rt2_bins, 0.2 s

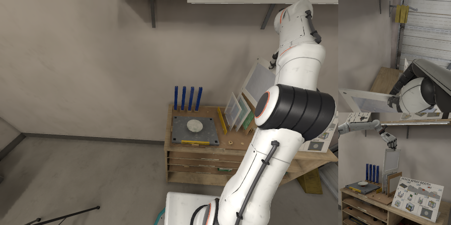R 731 -355 531, 49 1 -87, -9 -99 -7, 0, tips 20 55 176, 23 75 178, 9 64 89, -14 61 79, -31 60 72. Base. Camera 24 162 821, 72 6 -70, 8 -100 0

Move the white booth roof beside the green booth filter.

0 113 106 122 130 128 128 255 129 128 128 128 129 128 128 128 128 128 128 128 128 128 128 128 128 128
